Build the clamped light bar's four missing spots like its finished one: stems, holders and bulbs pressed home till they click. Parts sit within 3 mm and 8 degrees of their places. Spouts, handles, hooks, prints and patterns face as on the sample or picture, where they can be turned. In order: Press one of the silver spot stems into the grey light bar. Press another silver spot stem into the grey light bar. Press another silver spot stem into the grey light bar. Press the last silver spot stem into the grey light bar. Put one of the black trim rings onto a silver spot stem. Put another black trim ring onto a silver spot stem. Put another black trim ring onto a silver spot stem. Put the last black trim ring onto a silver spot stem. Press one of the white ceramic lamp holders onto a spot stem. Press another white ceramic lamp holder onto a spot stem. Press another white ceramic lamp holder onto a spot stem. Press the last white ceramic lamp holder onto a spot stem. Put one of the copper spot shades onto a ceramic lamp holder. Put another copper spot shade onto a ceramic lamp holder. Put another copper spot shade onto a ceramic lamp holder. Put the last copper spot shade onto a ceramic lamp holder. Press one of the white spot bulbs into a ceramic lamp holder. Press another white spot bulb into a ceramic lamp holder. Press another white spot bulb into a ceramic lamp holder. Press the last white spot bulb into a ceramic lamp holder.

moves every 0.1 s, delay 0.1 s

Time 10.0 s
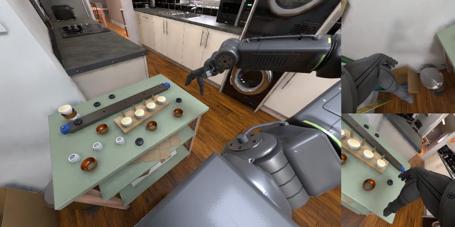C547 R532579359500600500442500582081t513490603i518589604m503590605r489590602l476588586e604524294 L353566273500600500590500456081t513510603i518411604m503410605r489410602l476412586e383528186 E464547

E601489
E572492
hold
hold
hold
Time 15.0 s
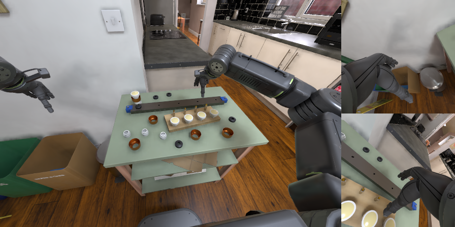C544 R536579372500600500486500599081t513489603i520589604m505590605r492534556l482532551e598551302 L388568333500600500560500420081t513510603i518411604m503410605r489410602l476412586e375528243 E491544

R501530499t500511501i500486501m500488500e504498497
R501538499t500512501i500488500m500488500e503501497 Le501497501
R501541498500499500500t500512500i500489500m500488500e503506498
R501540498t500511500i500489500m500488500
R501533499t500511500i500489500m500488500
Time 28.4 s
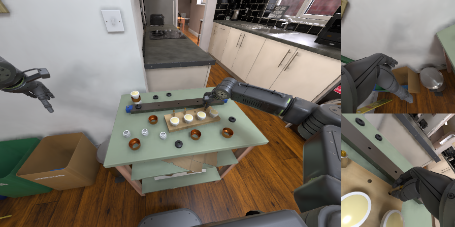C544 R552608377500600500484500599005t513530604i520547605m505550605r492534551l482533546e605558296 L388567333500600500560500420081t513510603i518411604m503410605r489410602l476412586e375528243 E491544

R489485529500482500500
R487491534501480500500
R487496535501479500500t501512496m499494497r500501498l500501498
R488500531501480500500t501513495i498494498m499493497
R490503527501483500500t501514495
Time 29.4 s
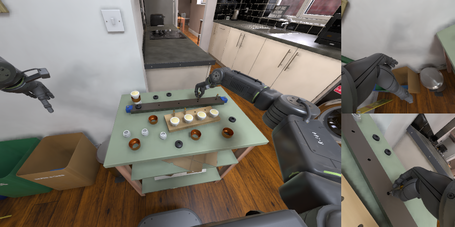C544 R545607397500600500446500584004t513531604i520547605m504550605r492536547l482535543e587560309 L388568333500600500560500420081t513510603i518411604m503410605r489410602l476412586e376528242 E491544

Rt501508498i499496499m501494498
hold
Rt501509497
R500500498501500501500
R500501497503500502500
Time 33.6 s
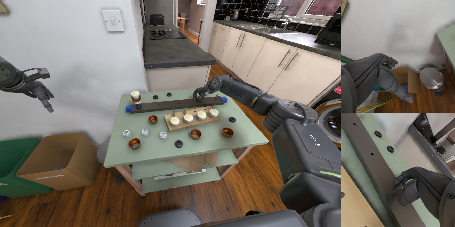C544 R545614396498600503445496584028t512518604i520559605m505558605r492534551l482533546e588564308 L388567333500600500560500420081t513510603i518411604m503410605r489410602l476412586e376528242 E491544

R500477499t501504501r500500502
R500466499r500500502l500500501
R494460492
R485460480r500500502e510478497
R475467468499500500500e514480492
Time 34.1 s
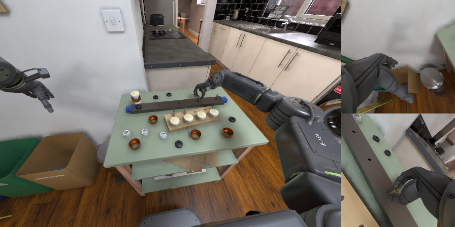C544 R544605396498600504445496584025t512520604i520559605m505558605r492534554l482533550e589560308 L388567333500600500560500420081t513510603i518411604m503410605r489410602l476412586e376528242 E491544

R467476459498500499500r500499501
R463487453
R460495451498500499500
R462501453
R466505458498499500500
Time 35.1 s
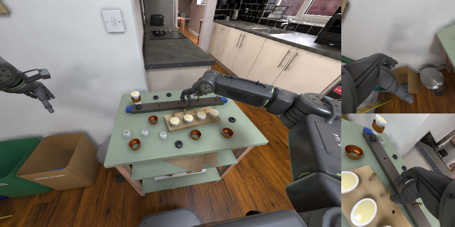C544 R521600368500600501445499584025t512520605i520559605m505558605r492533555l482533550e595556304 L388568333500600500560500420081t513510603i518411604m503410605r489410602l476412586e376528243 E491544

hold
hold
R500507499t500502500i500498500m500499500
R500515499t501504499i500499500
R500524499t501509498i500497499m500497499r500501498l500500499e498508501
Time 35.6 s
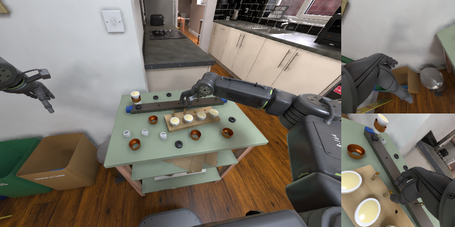C544 R521602368500600500445500584024t512521605i520558605m505557605r492533555l482533550e595556304 L388568333500600500560500420081t513510603i518411604m503410605r489410602l476412586e376528243 E491544

R500527499t500501500i500501500m500500501r499500500l500500501e498508501
R500524499t500504500i500498500m500498500r500500499l501500500
R501519499t500496501i500500501m500501501r500500501l500500501
R501511499500500500500
Rm500501500
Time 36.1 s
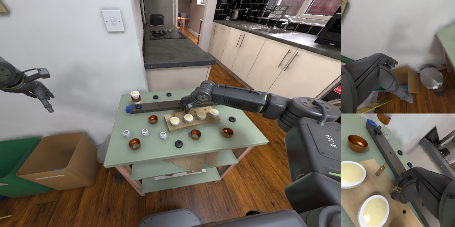C544 R520611368500600500445500584019t513525604i520556605m505556605r492534555l482533550e595559304 L388567333500600500560500420081t513510603i518411604m503410605r489410602l476412586e376528242 E491544

hold
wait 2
Rt500505500i500494500m500495500
hold
Rt500505500i500494500m500495500
Rt500504500i500494500m500495500
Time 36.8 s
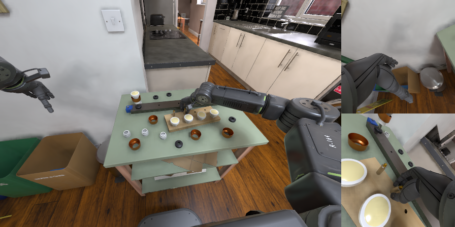C544 R521612368500600500445500584014t513526604i520552606m505553605r492534555l482533550e594559304 L388568333500600500560500420081t513510603i518411604m503410605r489410602l476412586e376528242 E491544

Rt500504500i500494500m500495500
Rt500503500i500493500m500495500
Ri499497499m500499499
Rt501509497i499496498m500497498r500500499l500500499
Rt501514495i498494496m500495497r500500497l501500498
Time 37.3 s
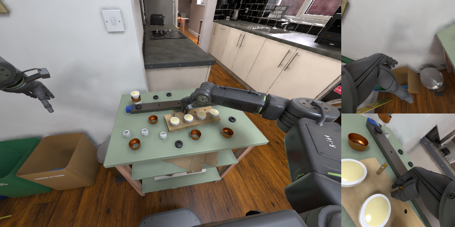C544 R521612368500600500445500584007t513528605i521547607m505548606r492534555l482533550e595559304 L388568333500600500560500420081t513510603i518411604m503410605r489410602l476412586e376528243 E491544

Ri499496497
R500496499t501511496i499496497m499496498l501500498
R500490499t501510497r500500498l501500498
R499483504r500500498
R496478513i498494498m500495498r500500498l500500498
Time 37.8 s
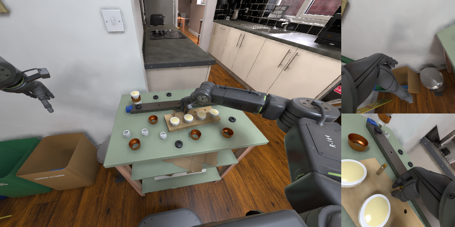C544 R520611368500600500445500584005t513530604i520547605m505549605r492534552l483533547e594559304 L388568333500600500560500420081t513510603i518411604m503410605r489410602l476412586e376528242 E491544

R492477527r500500498l500500498
R487481543r500500498
R484489551t501510497r500500498l500500498
R484498551500500500500t501512495i499493497m500494497
R487504542t501513495m500493497r500501498l500501499
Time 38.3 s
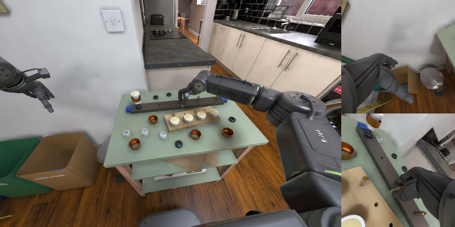C544 R517603380500600500445500584005t513530604i520547606m505549605r492534549l482533545e586557310 L388567333500600500560500420081t513510603i518411604m503410605r489410602l476412586e376528243 E491544

R491510530
R495510519
Rr499501499l500501499
hold
hold
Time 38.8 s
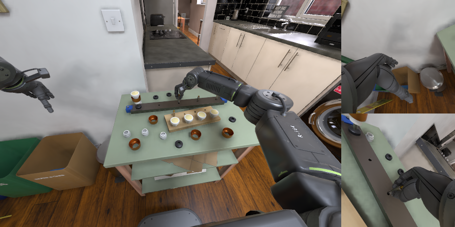C544 R513606392500600499445501584005t513530604i521546605m505549605r492535547l482534543e573559315 L388568333500600500560500420081t513510603i518411604m503410605r489410602l476412586e376528242 E491544

hold
hold
R501501498503500500500e503498499
R502502497504500501500
R502504497504500501500
R502505497
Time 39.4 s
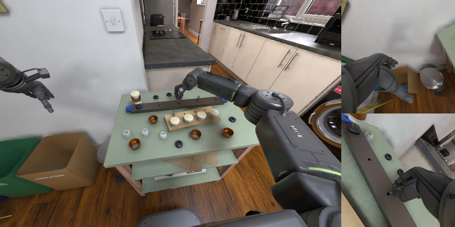C544 R513607392500600502445498584005t513530604i521546605m505549605r491535547l482535543e574559314 L388568333500600500560500420081t513510603i518411604m503410605r489410602l476412586e376528242 E491544

R501506498
R500507499
R500507499
R500507499
R501506499
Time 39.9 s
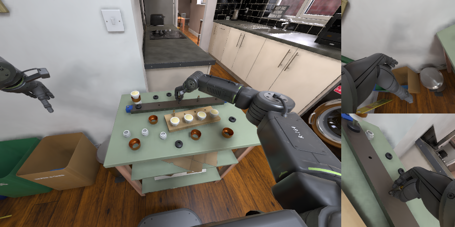C544 R513610392499600504445497584005t513530604i521546605m505549605r491535547l482535543e575560314 L388567333500600500560500420081t513510603i518411604m503410605r489410602l476412586e376528242 E491544

R501506499
R501505499
hold
hold
hold
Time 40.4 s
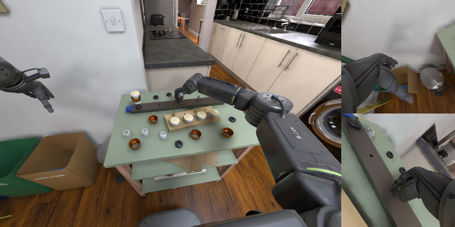C544 R513612392499600504445496584005t513530604i521546605m505548605r491535547l482535543e575561314 L388567333500600500560500420081t513510603i518411604m503410605r489410602l476412586e376528242 E491544

R501504499
R501506499
R501509499
R501511499
R501512499
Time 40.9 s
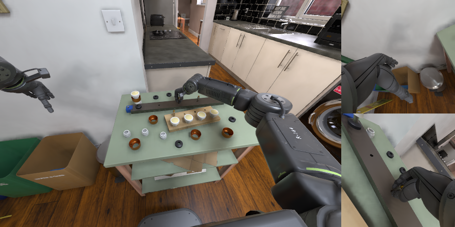C544 R513612393499600504445496584004t513530604i520546605m505548605r491535547l482535543e575562315 L388567334500600500560500420081t513510603i518411604m503410605r489410602l476412586e376528243 E491544

R501512499
R501510499
hold
hold
hold
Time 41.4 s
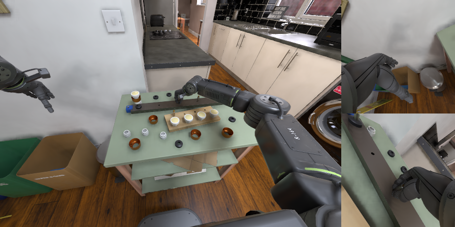C544 R513614393499600504445496584004t513530604i520545605m505549605r491535547l482535543e574563315 L388567334500600500560500420081t513510603i518411604m503410605r489410602l476412586e376528243 E491544

R501503500t502510497i499497499m500494497r500501500
R501500500t501503499i500499500m500498499
R501499500t500499500i500501500m500501500r500499500
Rt500499500i500501500r500499500
Rt500499500i500502500m500502501
Rt500498500i500502500m500503500
Rt500495500i500508500m500506500r500500501l500500501
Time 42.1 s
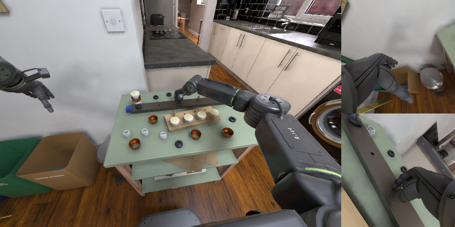C544 R513614392499600504445497584009t513527604i521547605m505550605r492535547l482535543e574563314 L388567333500600500560500420081t513510603i518411604m503410605r489410602l476412586e376528243 E491544

Rt500491500i500510500m500507500r500500503l501498502
Rt500490500r500501504l500499504
Rt499492500i499505500m500503500r500499505l500499503
R501496498t499494500r500499503
R501488498r500500502l500500502
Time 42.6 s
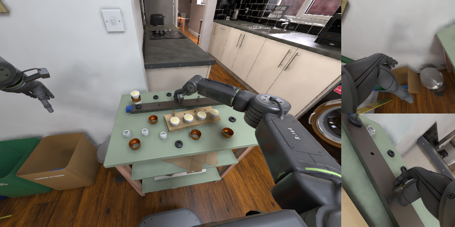C544 R513614392499600504445497584028t512517604i520558605m505558605r492534552l482533546e575563314 L388567333500600500560500420081t513510603i518411604m503410605r489410602l476412586e376528242 E491544

R501476498t500501500r500500502l500500502
R500464498t500505500l500500502
R497459489r500500502e507477499
R492460473499500500500l501500501e513476496
R488469456r500500501
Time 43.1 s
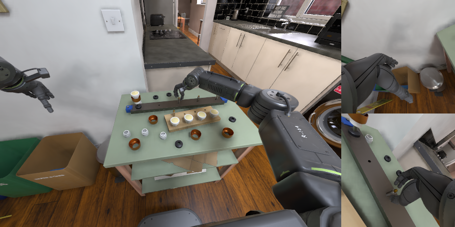C544 R513603390499600504445496584026t512519604i520558605m505558605r492534555l481533549e576558314 L388567333500600500560500420081t513510603i518411604m503410605r489410602l476412586e376528242 E491544

R485480444498500500500
R485492441497500500500l500500501
R486501445
R488506456
R491511468498500500500
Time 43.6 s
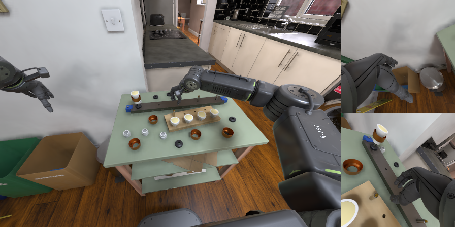C544 R507597370500600502445498584026t512520604i520558605m505558605r492534555l482533550e584552311 L388567333500600500560500420081t513510603i518411604m503410605r489410602l476412586e376528243 E491544

R495511480
hold
hold
hold
R500500499
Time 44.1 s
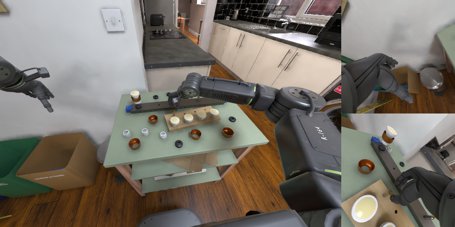C544 R505600363500600500446500584026t512520604i520558605m505558605r492534555l482533550e586554310 L388567333500600500560500420081t513510603i518411604m503410605r489410602l476412586e376528242 E491544

hold
R500501499t500502500i500498500m500498500
R501507499i500499500
R501515498t501507499i500497500m500496499r500500498l500500498
R501523498t500499500i500501500m500499500r500499500l501500500
R501526499t501504500i500498500m500498500r500500499
R501524499t500498501i500500501m500502501r500500501l500500501e497508501
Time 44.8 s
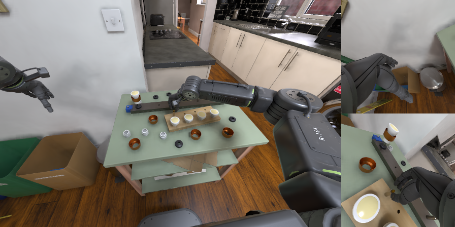C544 R505604363500600500445500584019t513524604i520556605m505555605r492534554l482533549e586556310 L388567333500600500560500420081t513510603i518411604m503410605r489410602l476412586e376528242 E491544

R501519499
hold
hold
R500501499i500500499
hold
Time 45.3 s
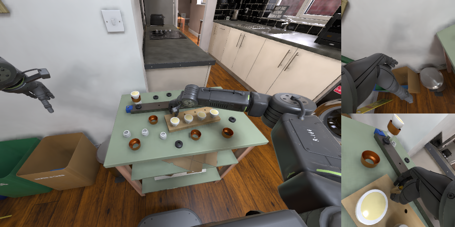C544 R505612363500600500445500584021t513522605i520556606m505557606r492534555l482533550e585559310 L388568333500600500560500420081t513510603i518411604m503410605r489410602l476412586e376528242 E491544

hold
hold
Rt500505500i500496500m500494500
hold
Rt500505500m500494500
Rt500505500i500496500m500494499
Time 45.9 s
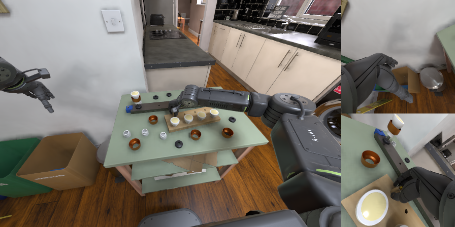C544 R505612363500600500445500584013t513526605i520553605m505552606r492534555l482533550e585559310 L388568333500600500560500420081t513510603i518411604m503410605r489410602l476412586e376528242 E491544

Rt500505500i500496501m500494500
Rt499500500m500499500
Rt500499500i500495500
Ri500493499m500500499
Rt500503499i500495499m500498499
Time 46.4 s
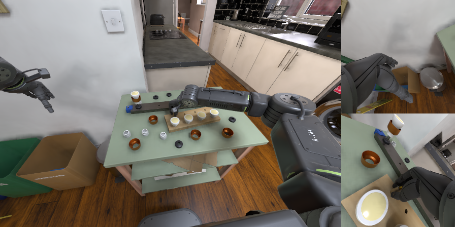C544 R505612363500600500445500584009t513527605i520548606m505549606r492534555l482533550e585559310 L388568333500600500560500420081t513510603i518411604m503410605r489410602l476412586e376528242 E491544

Rt501510497m500495498r500500499l500500499
Rt501514496i499497499m500494498r500500497l501500498
Ri499497498
R501496499i498496498l501500498
R501491499t501511497m499493497r500500498l500500498
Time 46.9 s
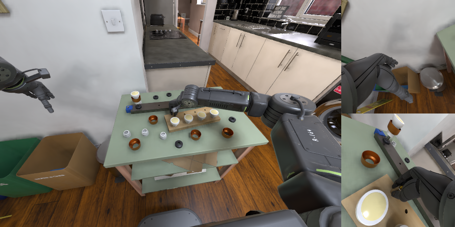C544 R505612363500600500445500584005t513529605i520546606m506549606r492534553l482533548e585559310 L388568333500600500560500420081t513510603i518411604m503410605r489410602l476412586e376528242 E491544

R498484503r500500498
R492478508500499499500
R483477518500498499500r500500498l500500498
R472479529500497499500
R464485539500496500500
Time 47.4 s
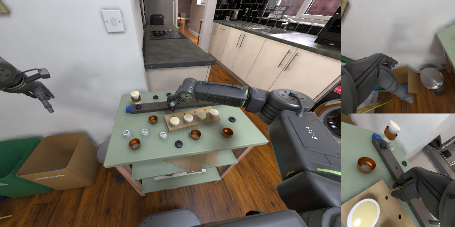C544 R501605367500600500444500583005t513529605i520547606m505548606r492533550l482533546e582557312 L388568333500600500560500420081t513510603i518411604m503410605r489410602l476412586e376528243 E491544

R459492544500495500500t500511496i499494498r500501498l500501498
R460499542501495501500t500513495m500493496
R464504537501496501500t501514495i499493497m500492496
R472509529r500501499l500501499
R480511521501498500500
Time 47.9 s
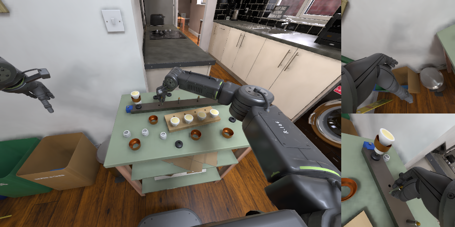C544 R486603383500600499439501580005t513530604i520546605m505548605r492534548l482534543e561557318 L388568333500600500560500420081t513510603i518411604m503410605r489410602l476412586e376528242 E491544

R488511513
Rr499501499
Rt500512496i498495498
Rt500510497i499496499m499493497
hold
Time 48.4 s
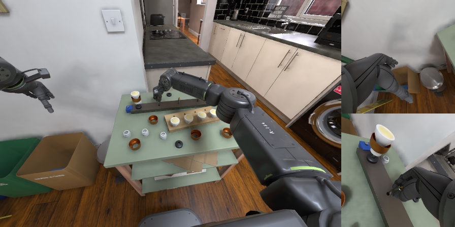C544 R482607388501600500438501579005t513530605i520547605m506548605r491536547l482535543e551559318 L388568333500600500560500420081t513510603i518411604m503410605r489410602l476412586e376528242 E491544

hold
R502500498501500501500
R502501498502500501500
R502503497503500502500
R501505498
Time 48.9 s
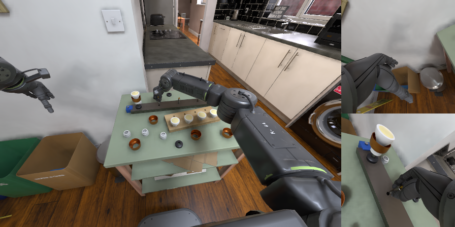C544 R482607388500600501438499579005t513529605i520546606m505548605r491536547l482535543e552560318 L388568333500600500560500420081t513510603i518411604m503410605r489410602l476412586e376528242 E491544

R501507498
R501507499
R501507499
R501506499e497501500
R501506499
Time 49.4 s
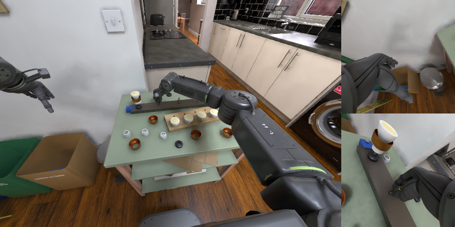C544 R482610388499600503438497579005t513529605i520546606m505548606r491536547l482535543e553561318 L388568333500600500560500420081t513510603i518411604m503410605r489410602l476412586e376528242 E491544

R501506499
R501505499
R502504499
hold
Rt499512496i498495498
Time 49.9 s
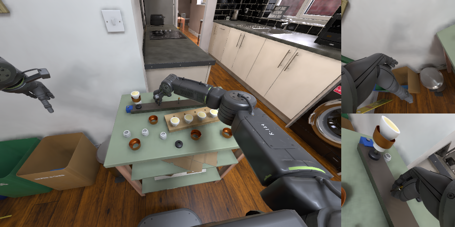C544 R482612388499600503438497579005t513529605i520546606m505548605r491536547l482535543e552562318 L388568333500600500560500420081t513510603i518411604m503410605r489410602l476412586e376528243 E491544

Rt499513495i498494497m500493496
Rt500515495m500492496
hold
R501502499i499494498
R501505499
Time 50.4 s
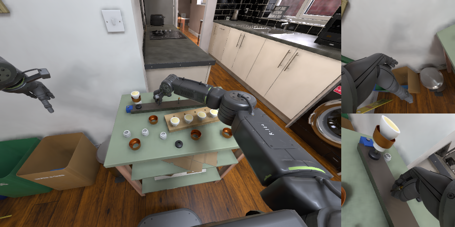C544 R482612388499600503438497579005t513529604i520546605m505548605r491536547l482535543e552562318 L388568334500600500560500420081t513510603i518411604m503410605r489410602l476412586e376528243 E491544

R501507499
R502510499
R502511499
R502513499
R501512499
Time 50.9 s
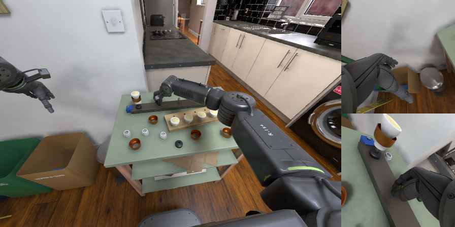C544 R482614388499600503438497579005t513529605i520546605m505547605r491536547l482535543e552563318 L388568334500600500560500420081t513510603i518411604m503410605r489410602l476412586e376528243 E491544

hold
hold
hold
R501503499t500512496i499496498m500494497
R501500499t500505499i500498500m500498499
R501499499t500499500i500501500m500501500
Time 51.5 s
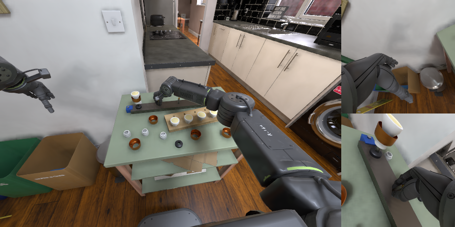C544 R482614388499600503438497579005t513529604i520546605m505548605r491536547l482535543e552563318 L388568334500600500560500420081t513510603i518411604m503410605r489410602l476412586e376528243 E491544

Rt500499500m500501500
Rt500498500i500502500m500502500
Rt500498500i500502500m500502500
Rt500495500i500506500m500505500r500500501l500500501
Rt500489499i500512500m500511500r500500503l500499503
Rt500482499i500516500m500515500r501497504l500499502
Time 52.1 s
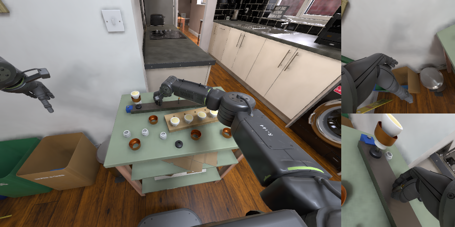C544 R482614388499600503438497579012t512526605i521550605m505551605r491536547l481535543e552563318 L388568333500600500560500420081t513510603i518411604m503410605r489410602l476412586e376528242 E491544

Rt500483499i499516500m500515500r500499505l501498504
Rt500492500l500500503
Rr500500503
R501498499r500499502l500500501
R501491499t500501500r500500502l501500501
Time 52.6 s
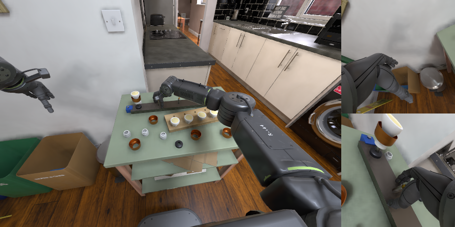C544 R482614388499600503438497579048t512508604i520569605m505569605r491534553l481534548e552563318 L388568333500600500560500420081t513510603i518411604m503410605r489410602l476412586e376528242 E491544

R502481499r500500502
R503469497l500500501
R505462491500498500500
R512465474500494500500e529479500
R519474457500490499500e545483496
